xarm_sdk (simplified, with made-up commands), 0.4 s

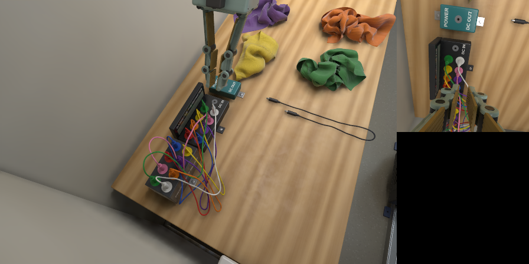R 1020 460 192, 0 41 -91, -100 -1 0, 17. Base. Camera 822 793 615, 34 -36 -87, -87 -47 -14
arm.set_servo_cartesian([1020.0, 460.3, 192.4, -179.9, 24.0, -89.6])
arm.set_gripper_position(82)
base.move(0.0, 0.0, 0.0)

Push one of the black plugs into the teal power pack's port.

arm.set_servo_cartesian([1019.8, 461.1, 190.8, -180.1, 23.7, -89.6])
base.move(0.2, -13.5, 0.0)
